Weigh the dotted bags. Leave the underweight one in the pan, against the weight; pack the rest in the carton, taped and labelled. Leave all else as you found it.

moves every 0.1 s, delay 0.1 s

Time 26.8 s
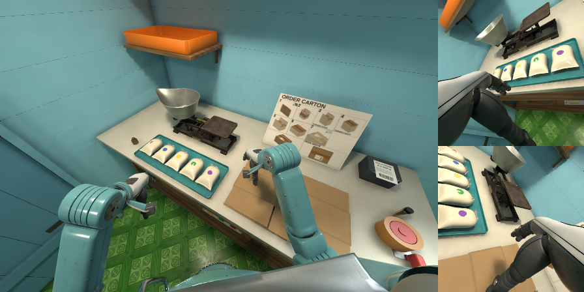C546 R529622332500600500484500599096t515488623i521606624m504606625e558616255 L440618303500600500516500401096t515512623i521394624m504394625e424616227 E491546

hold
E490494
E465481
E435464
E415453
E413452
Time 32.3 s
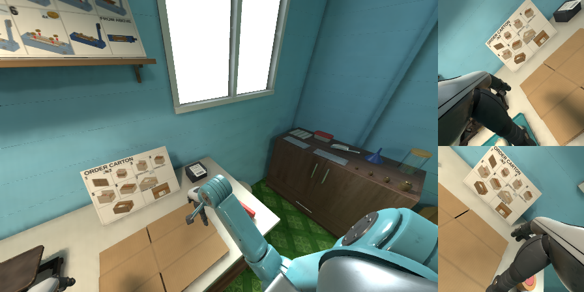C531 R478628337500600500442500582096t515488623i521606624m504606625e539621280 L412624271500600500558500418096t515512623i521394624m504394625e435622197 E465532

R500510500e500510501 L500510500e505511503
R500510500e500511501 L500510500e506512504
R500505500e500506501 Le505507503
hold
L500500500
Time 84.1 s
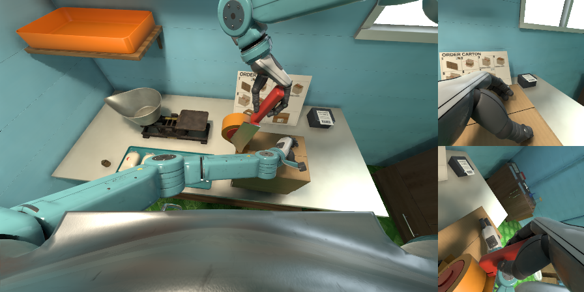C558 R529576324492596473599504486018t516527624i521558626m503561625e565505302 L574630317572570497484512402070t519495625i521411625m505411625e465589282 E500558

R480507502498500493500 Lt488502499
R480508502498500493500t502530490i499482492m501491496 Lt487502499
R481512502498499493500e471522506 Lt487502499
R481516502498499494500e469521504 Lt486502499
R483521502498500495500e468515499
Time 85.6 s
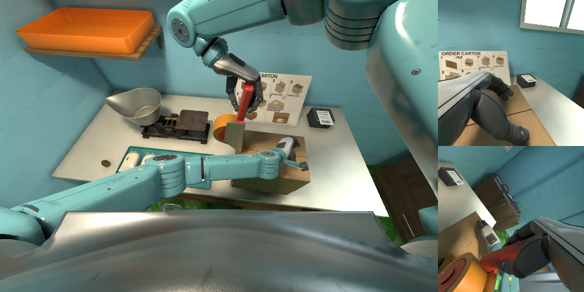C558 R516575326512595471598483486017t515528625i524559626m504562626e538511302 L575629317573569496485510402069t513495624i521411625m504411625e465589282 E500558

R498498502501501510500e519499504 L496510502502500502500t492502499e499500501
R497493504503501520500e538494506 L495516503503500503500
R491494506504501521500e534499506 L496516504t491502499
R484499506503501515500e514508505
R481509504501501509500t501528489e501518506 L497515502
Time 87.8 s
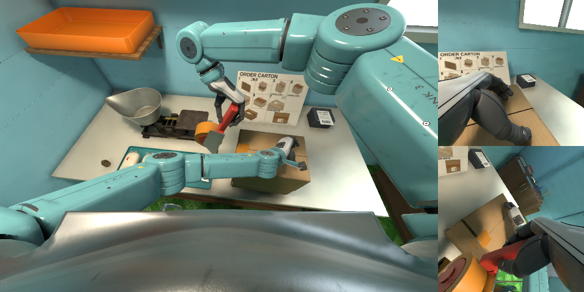C558 R505592329486596475598511485017t515529625i524559626m505562626e546531308 L575629317572569496484511402070t516495624i521411625m504411625e465588283 E500558

R502500503495499485500e456487489 Lt481504498
R502499503495499485500e453487486
R503498503497499489500e464492487 Lt481503498m498499501
R509497502498500493500 Lt480503497
R513498501499500496500e498495499
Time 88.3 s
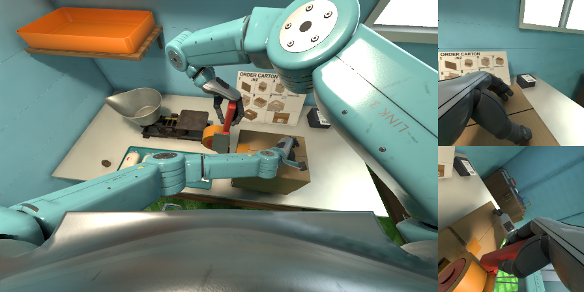C558 R507592329507594468598488486017t515529625i524559626m505562626e529528303 L575630317572569496484511402070t516495625i521411625m503411625e466589283 E500558

R515500500500499498500e508495502 Lm499499501e501505496
R514499500500499498500e513494504
R511495500 Lm499499500
R506492500 Lt481504497
R504490501i496484493
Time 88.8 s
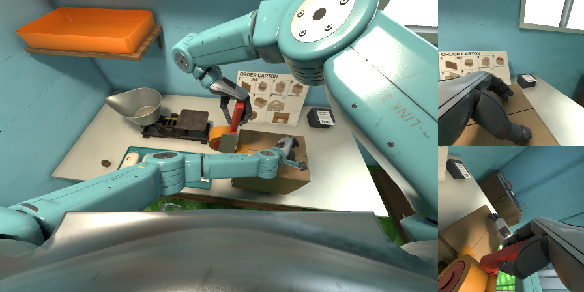C558 R512591329511594468598484487017t513528625i524557626m505562626e532525304 L575629317572569496484511402069t516495625i521411625m504411626e466588283 E500558

R503491501500500499500e497492498
R503494501
hold
Lm499499500
hold
Lt481505496
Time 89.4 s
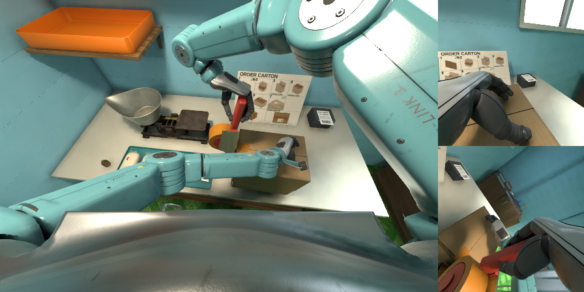C558 R513588329511594468598484487017t512527624i521557626m505562626e533521303 L575629317572569496484511402070t517495624i521411625m504411625e466588283 E500558

R505501500499500499500
R508502499 Lt481505497
R508498500
R506492501t506530489 Lt480503498
R505489500 Lt480503497m499499501
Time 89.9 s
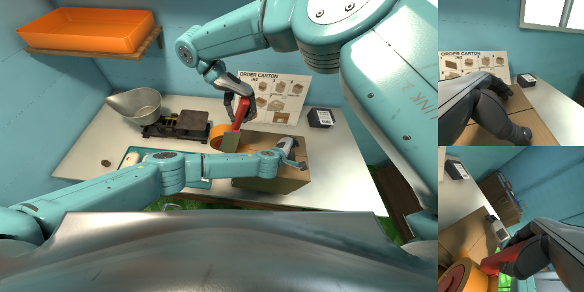C558 R515588328510594468598485487018t511526624i521556625m505561626e535520304 L575629317572569496484511402070t517496624i521411625m504411625e466588283 E500558

R505489500499500499500 Lt480502497
R504493501
R503497501 Lt479502497
hold
Lt479501497
Rt507531489i499486494
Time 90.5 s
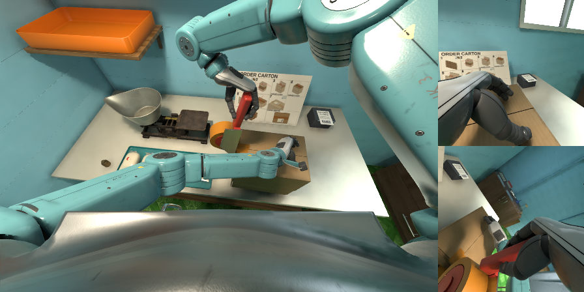C558 R516584328509594467598486487018t511526624i521556625m505561626e537517303 L575629317572569496484511402070t517495624i521411625m504410625e466588283 E500558

R506502501
R508505501499499497500e503507503
R509507501e504509504 Lt478501497m499500500
R510506500e504507504
R509499500t509532489i499488495m499491496e503500501 Lt478500497
R507492500499500498500
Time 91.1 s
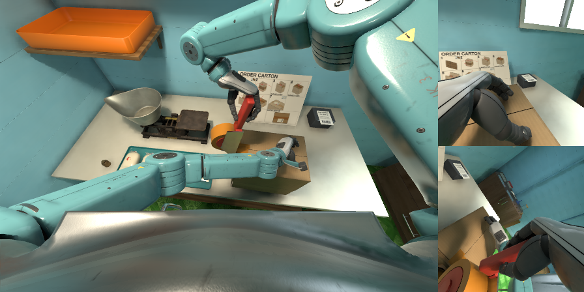C558 R518587328509594467598486487018t511525624i521555625m505561626e540519305 L575630317572569496485511402070t517495624i521411625m504410625e466588283 E500558

R507488501
R506488501500499498500 Lm499501501
R505493501 Lt478501497
Lm499502500
hold
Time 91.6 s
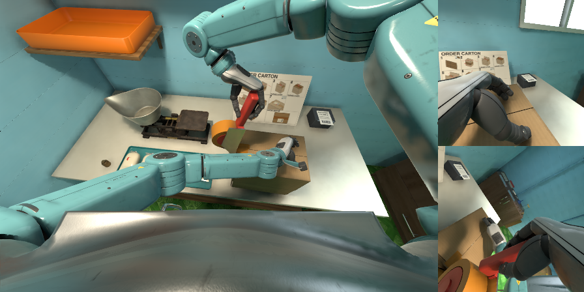C558 R519583328507594468599488487018t511525625i521555625m503560625e543516305 L575630317572569496485511402069t517494624i521411625m504410625e466588283 E500558

R504499501499500496500
Lt478502497m499502500
R504498500t510533488i500489495m500493496
R505492500499500497500e495495498 Lm499503500
R507486500498500498500e499491497
R511485500499500500500e509491499 Lt478502497
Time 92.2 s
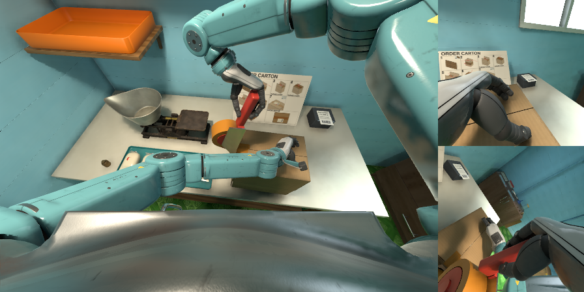C558 R519582328507594467599488487018t512524625i522555625m503561625e543515304 L575630317572569496484511402069t517494624i521411625m504410625e466588283 E500558

R516487499500499502500t509533489i498490496m501492497e519491501
R520492499500500504500e523489500
R522498498500500505500e524489499 Lt478502497
R523501497500500505500e527491498 Lm499503501
R523501498500500505500e527493497 Lt478502497
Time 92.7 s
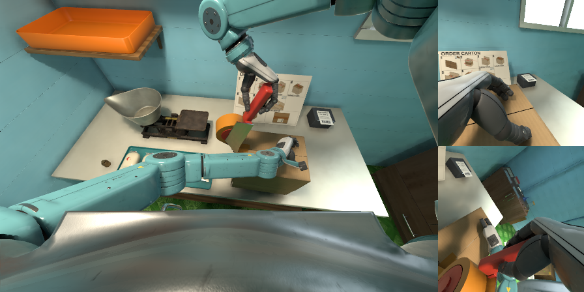C558 R526577327497595468599499487018t513525625i521556625m504561625e555508303 L575630317572569496484511402069t516495624i521411625m504410625e466588283 E500558

R525503498500500505500
R527505497500500505500
R528506497500500504500 Lt478502497
R527508497501500504500i499487495 Lt479502497
R527508497501500504500 Lm499502500
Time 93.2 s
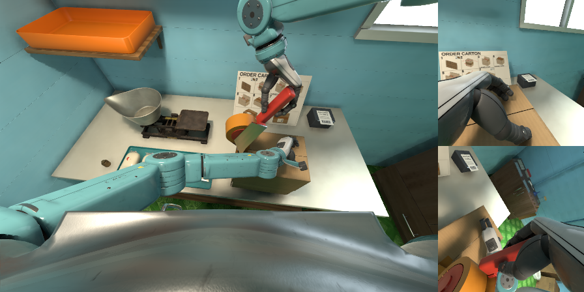C558 R538577325484594470598512487018t513526625i521556625m504561625e573505301 L575629317572569496485511402070t516495624i521411625m504411626e466588283 E500558

R526508497500500504500 L497513502t479504497i500498500m499500500
R517507499 L497502503t479505497
R507505501500500499500 L495490500502500503500m499499500
L490487482500504503500t482505497m500498500e485499508
R499503500 L487490462497509502500t490502497e478501508
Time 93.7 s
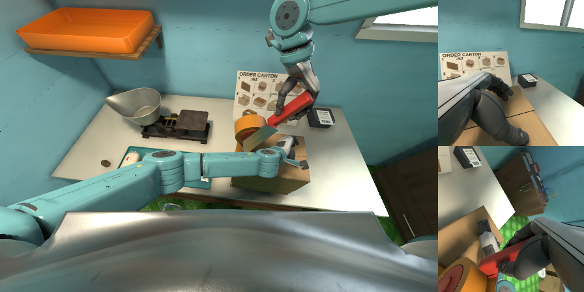C558 R547579324476592471597522487018t513525625i521556625m504561625e585505297 L574627317571571497485511402074t505498623i521409625m503411626e464588284 E500558

L488495459493516503500t510499502m501498500e479496512
L490501466489521505500t516498503e482491514
L492504471487523505500t517498503e487489513
L492506474487522504500e492491510
L493512482491515503500e496501501
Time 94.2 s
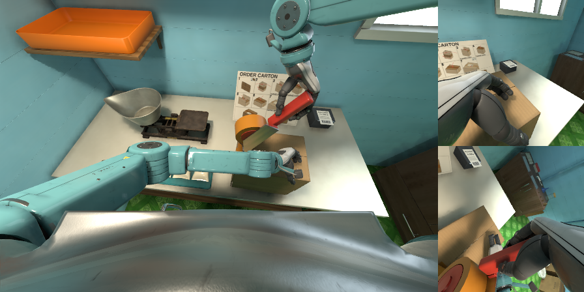C558 R547579324476593471597521487018t513525625i521556625m504561625e585505297 L568626299562573471461497408076t508499624i521409625m504409626e455586290 E500559

L496517490496507501500
L497517494
L498515496m498499501
Lm497498502
Lm496497502
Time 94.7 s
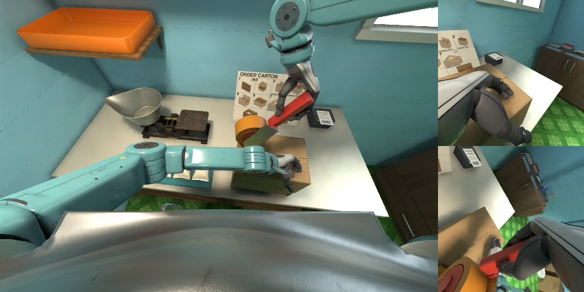C558 R547579323476592470597521487018t513526625i521556625m503561625e586505297 L566629292555570455445490417074t515499625i521409625m508410624e453587290 E500558

R503503500 Lm495497503
R516504497501500498500 Lm494496503
R529505494502501499500e520498489
R536505492501501500500t509533488i499489495e526498485 Lm493496503
R537505491501500500500 Lm493495503
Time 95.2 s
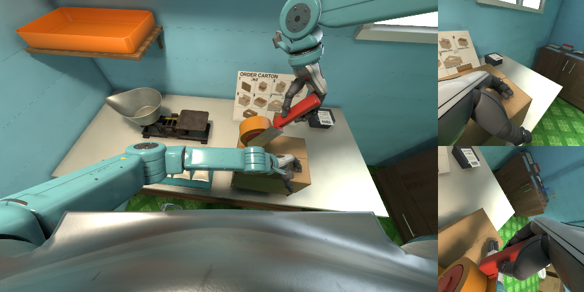C558 R553579322475593471597522487018t513525625i521556625m504561625e591505294 L566629292555570455445490417074t515498625i521409625m508411624e453587289 E500558

R537505491501500499500 Lm492494503
R537506492501501499500
R537505493500501499500 Lm492493502
R537505494500500499500 Lm491493502
R537505495500500499500 Lm491492502
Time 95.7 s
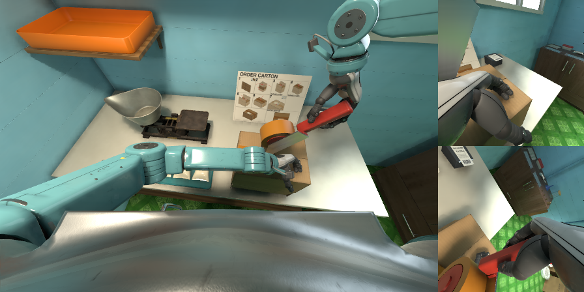C558 R569580318471592474596526487018t513525625i522556625m504561625e608507283 L566628292556570455445491417074t515498625i521409625m506411625e453587290 E500558

R537506495500500499500e522514482 Lm490492502
R537506495499500499500e521517482
R537506495499500499500e517513482 Lm490491502
R536506496500500499500
R534505496500500499500 Lm491491501
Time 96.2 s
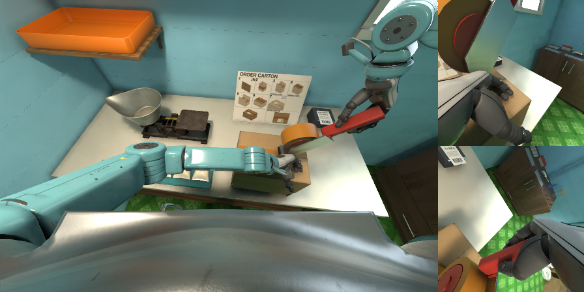C558 R589581314467591474594531486018t513525625i522556625m504561625e620514271 L566628292556570455444491417074t515498625i521409625m504411625e453587290 E500558

R533505496500499499500 Lm491490501
R532505496499499499500e511516486
R531506496499500499500 Lm491490501
R531506497500500499500 Lm491490501
R531505497500500500500
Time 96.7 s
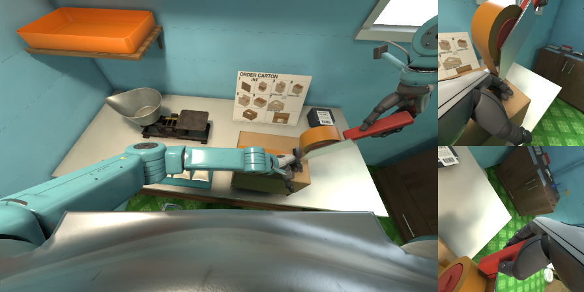C558 R604582312463589475593534487018t514525625i522556625m504561625e628522260 L566628292556570455444491417074t515498625i521409625m504410625e453587290 E500558

R530506497500500501500 Lm491490501
R526510498501501508500
R522513498503501516500 Lm492490501
R520515498504502520500
R518515499505502522500t504531488i499485494
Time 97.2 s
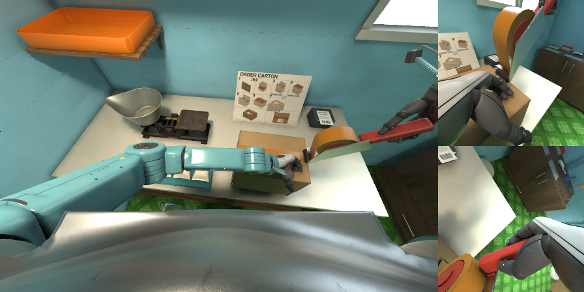C558 R619586309448583478586550487017t516527624i522559626m504561625e632529251 L566628292556570455444492417075t515498625i521409625m504408625e453587289 E500558

R517515499505502522500t502529488i498483493
R518514498504502522500t499528489i498481493
R521514498503501518500 Lm492493502
R523515498503500514500t497527490i498479492 Lm492494502
R523516498503500512500e498507511 Lm492495502e504501499
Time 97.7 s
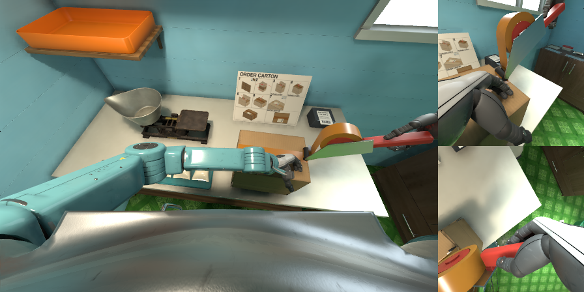C558 R627593308420558485559580489016t521531624i522562626m503560625e633534248 L566628292556570456445492417076t515498625i521409625m504406625e453587289 E500558

R523516498502500511500t495527489
R518515498501500509500i499477491
R511512499501500507500 Lm493495502
R508510499501500505500t495527489m500494498 Lm493495502
R507509500501500505500t494527489i500478492 Lm493495502
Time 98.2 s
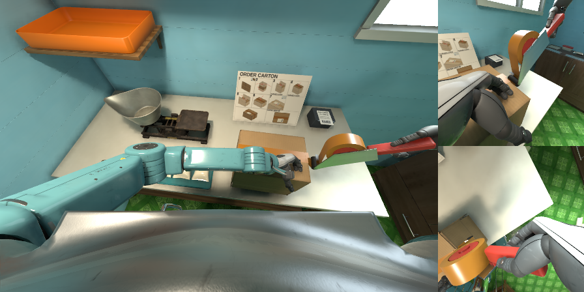C558 R636599307411544486545589492016t520530624i520562626m503559625e631537255 L566628292556570456445492417076t515498625i521409625m504407625e453587289 E500558

R506507500t494527489i500477491
R503502501501500502500 Lm493496502
R501500500
Rt494527489i501476491m501495498
R500500500 Lm493495502
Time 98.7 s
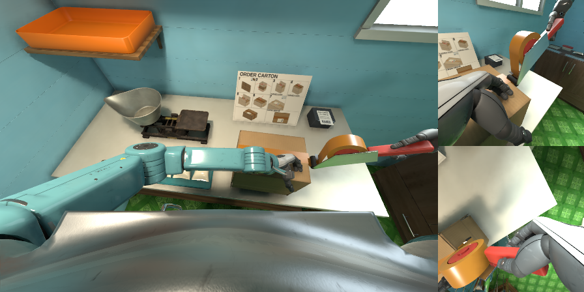C558 R638602306409540487541591493016t518530625i519562626m502559625e630539259 L566628292556570456445492417075t515498625i521409625m504409625e453587289 E500558

R494498502504497501500t493527489i499479492
R487496503507494500500t496529488i496486495m501493497 Lm493494502
R485495503509493500500
R486496503509494500500i497485494 Lm493493502
R490497502506496501500
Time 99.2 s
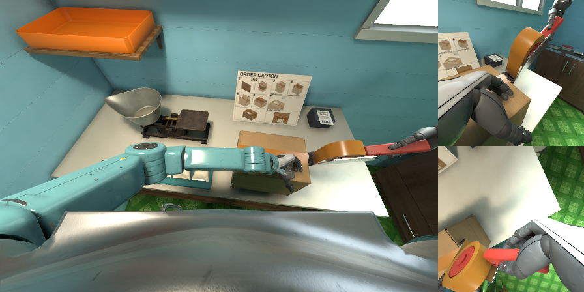C558 R633601307411544484544590504017t512528624i523559626m503562625e632538252 L566628292556570455445492417074t515498625i521409625m504409625e453587289 E500558

Rt500528489i498482493
Lm493493502
Lm493492502
R498501502 L498516498
R498505502498500504500
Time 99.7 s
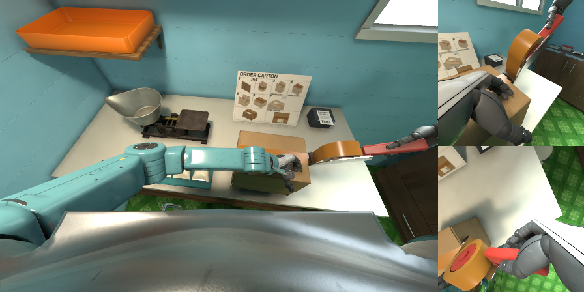C558 R631601307413546483545589510017t513529624i523560626m503562625e633538249 L566628292556570456445492417074t515498625i521409625m504410625e453587289 E500558

R498510503496501504500
R497513503495501504500
R497512502496500504500 Lm493491501
R498507502
hold
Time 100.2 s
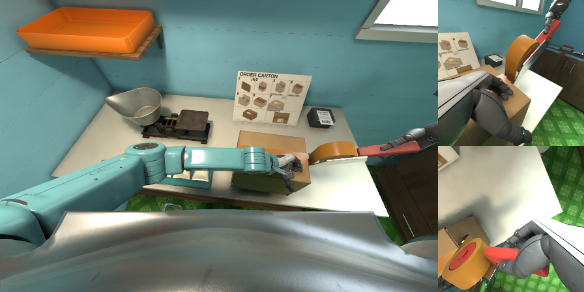C558 R631605308412544482545589503017t513529624i523560626m503562625e631538254 L566628292556570456445492417074t515498625i521409625m504410625e453587289 E500558

hold
R498501500499500503500 Lm494491502
hold
hold
R503498500499498504500
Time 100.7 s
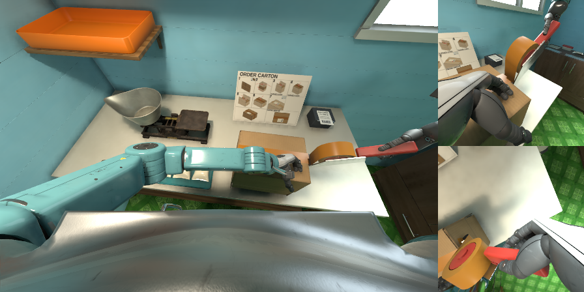C558 R631606308412544482545589502017t514529624i523560626m503562625e631538255 L566628292556570456445491417075t515498625i521409625m504409625e453587289 E500558

R507496500498498504500 Lm493490501
R507493500498499503500
R504491500499499503500
R503490500 Lm492491502
R502490501
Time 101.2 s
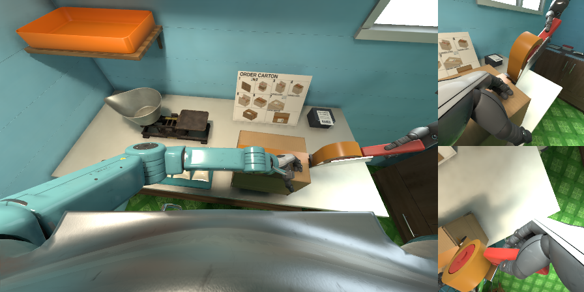C558 R633603307412543479543590501017t513529624i524560626m504562625e631538257 L566628292556570456445491417075t515498625i521409625m505408625e453587289 E500558

R501493501
hold
R501500500499500503500
Rt501528489 Lm492492502
hold
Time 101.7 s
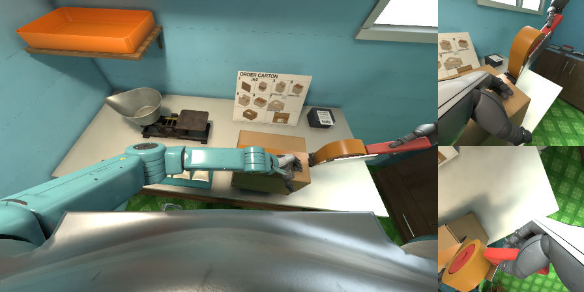C558 R633600307412542478543590500017t513529624i524560626m504562625e630537257 L566628292556570456445492417075t515498625i521409625m505408625e453587289 E500558

hold
hold
Lm491492502
R501501500
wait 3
R495501501
R490502502
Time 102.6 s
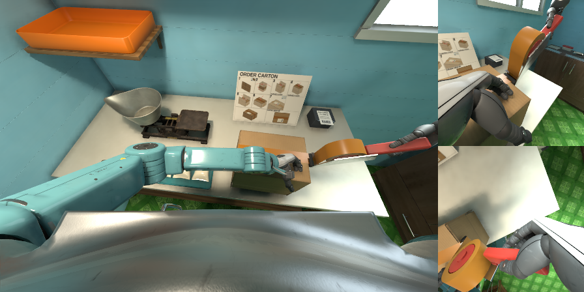C558 R633600307412541478542591500017t513529624i524560626m504562625e630538257 L566628292556570456445492417075t515498625i521409625m504408625e453587289 E500558

R491506502
R494510502
R496514502t500529489m500493498 Lm492492501
R497514502501499503500
R497509502
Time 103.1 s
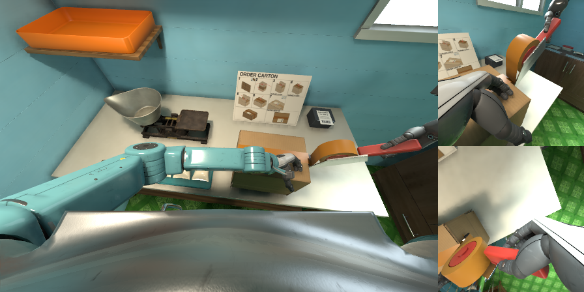C558 R630604308412542478543590499017t515529624i524561626m503561625e631538257 L566628292556570456445492417075t515498625i521409625m504408625e453587289 E500558

hold
hold
R499500501
R496498501500500502500
R483489503498500494500 Lm492493502
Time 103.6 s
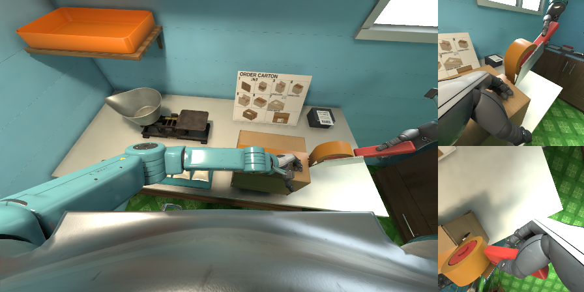C558 R630606308412543478544590500017t516529625i524561626m503561625e630539257 L566628292556570456445492417075t515498625i521409625m504408625e453587289 E500558

R469479506496499486500
R462474508496499482500t498529488m501495498
R464475508496499482500
R478485505498499490500
R491495503
